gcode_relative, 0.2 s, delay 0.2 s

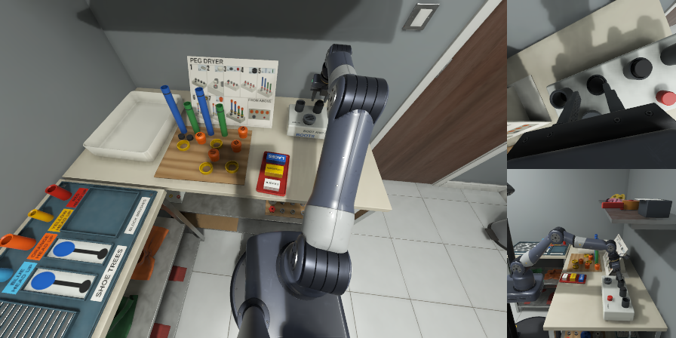R 737 -153 151, 33 -8 -94, -23 -97 0, 45. Base. Head 0 56. Camera 13 153 643, 56 0 -83, 0 -100 0

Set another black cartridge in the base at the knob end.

G91 G1 X-18.5 Y42.4 Z-1.3 A0.0 B-0.5 C2.0 S44.7
